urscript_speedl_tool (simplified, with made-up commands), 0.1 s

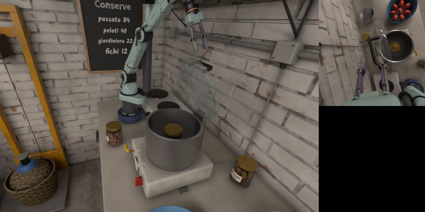R 145 63 576, 33 90 -27, -91 23 -35, 28. Camera 586, 3 47 88, 100 -5 0

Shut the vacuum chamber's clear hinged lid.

speedl(in_tool([0.003, 0.002, 0.126, -0.02, 0.01, 0.04]), a=5)
rq_move(178)
